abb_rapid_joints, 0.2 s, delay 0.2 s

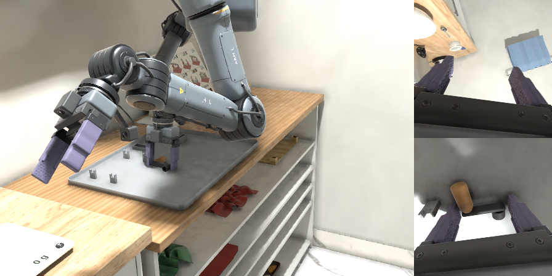R joints 42 33 -102 107 -46 -46 73, 234 -72 870, 5 16 -99, -95 31 0, 80. L joints -20 0 66 134 0 -70 -10, 161 702 1208, 19 82 -54, -77 47 44, 94. Torso joints 626. Base. Camera -190 1320 1499, 18 -92 -35, -98 -18 -4
T_ROB_R: MoveAbsJ [42.4,33.2,-101.8,107.2,-46.2,-46.2,72.6], vmax, fine, tool0;
T_ROB_R: g_MoveTo 80.3;
T_ROB_L: MoveAbsJ [-19.9,-0.2,66.1,134.0,0.0,-70.0,-9.9], vmax, fine, tool0;
T_ROB_L: g_MoveTo 94.0;
Set_torso [625.8];
Set_base [0.0,0.0,0.0];

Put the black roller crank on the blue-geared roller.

T_ROB_R: MoveAbsJ [42.4,33.3,-101.9,107.2,-45.9,-46.2,72.4], vmax, fine, tool0;
T_ROB_R: g_MoveTo 40.3;
Set_base [-0.2,0.1,0.0];
